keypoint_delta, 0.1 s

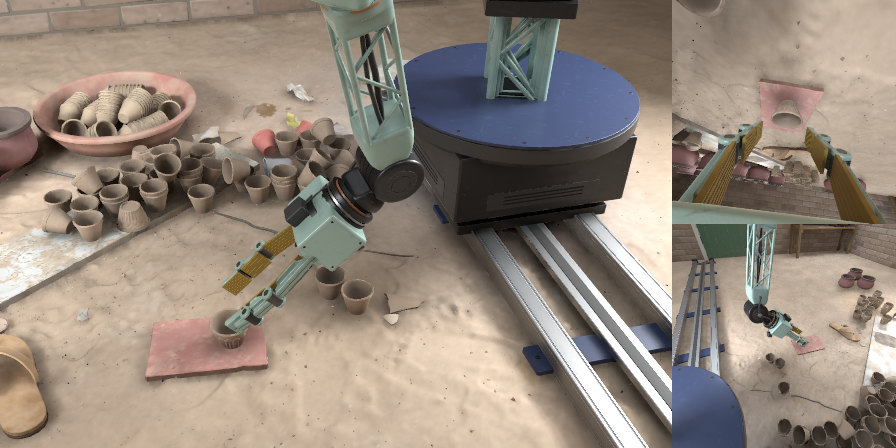R -160 822 947, -71 69 -12, 18 1 -98, 84. Base. Camera 920, 0 58 82, 100 0 0

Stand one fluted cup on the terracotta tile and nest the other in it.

R486479509522520507506508505 B500500500
